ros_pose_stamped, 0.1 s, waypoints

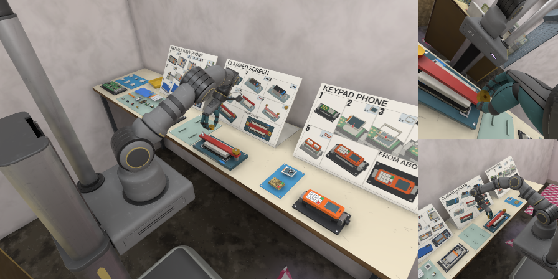R 446 103 101, -7 2 -100, -98 17 7, 22, tips 13 22 105, 20 56 105, 5 56 105. Base. Camera -132 -576 680, 51 62 -59, 73 -68 -9
pose: {position: {x: 0.4459, y: 0.1026, z: 0.1007}, orientation: {x: 0.644, y: -0.764, z: -0.027, w: 0.021}}
gripper: {position: 0.0220}
thumb: {thumb_x: 0.0129, thumb_y: 0.0215, thumb_z: 0.1045}
index: {index_x: 0.0198, index_y: 0.0564, index_z: 0.1055}
middle: {middle_x: 0.0050, middle_y: 0.0560, middle_z: 0.1049}
base: {forward: 0.0000, left: 0.0000, turn_left: 0.000}

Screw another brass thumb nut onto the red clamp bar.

pose: {position: {x: 0.4261, y: 0.1385, z: 0.0960}, orientation: {x: 0.879, y: -0.475, z: -0.014, w: 0.032}}
gripper: {position: 0.0069}
thumb: {thumb_x: 0.0140, thumb_y: 0.0337, thumb_z: 0.1015}
index: {index_x: 0.0191, index_y: 0.0494, index_z: 0.1035}
middle: {middle_x: 0.0055, middle_y: 0.0521, middle_z: 0.1039}
base: {forward: 0.0000, left: 0.0011, turn_left: 0.000}
